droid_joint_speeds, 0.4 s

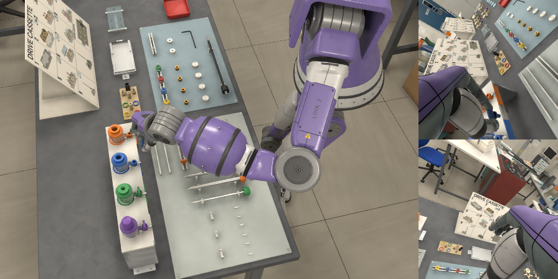R joints 119 24 -78 123 -100 102 -84, 355 3 480, 0 0 -100, 100 0 0, 96, tips 15 -12 123, 21 106 124, 4 106 125, -13 107 122. L joints 16 56 -10 105 73 -58 -55, 434 308 176, 30 15 -94, -45 89 0, 7, tips 15 -31 124, 16 -61 126, 7 -45 62, -10 -43 56. Torso joints 533. Base. Camera 191 944 1141, 6 -57 -82, -99 -11 0

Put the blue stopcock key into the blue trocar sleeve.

[0.01, 0.00, 0.01, 0.00, 0.01, 0.01, 0.00, 0.00, 0.000, 0.000, 0.000, 0.000, 0.000, 0.000, 0.000, 0.000, 0.000, 0.000, 0.000, 0.000, 0.10, -0.03, 0.00, -0.36, 0.30, 0.00, -0.73, 1.00, 0.000, 0.000, 0.000, 0.000, 0.000, 0.000, 0.000, 0.000, 0.000, 0.000, 0.000, 0.000, -0.002, 0.000, 0.000, 0.000]
